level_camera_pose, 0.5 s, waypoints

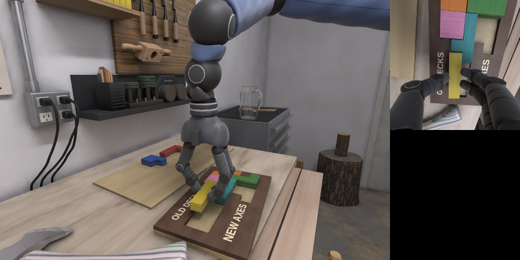R 20 257 455, 1 100 1, 90 -1 -43, 22, tips 0 -23 176, 15 21 178, -15 22 178. Camera 329, 0 24 97, 100 2 0
R505564364501600501590499457022t500500500i500500500m500500500

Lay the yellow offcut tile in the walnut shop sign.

R505565364501600500589499455007t500514495i500488496m500490497
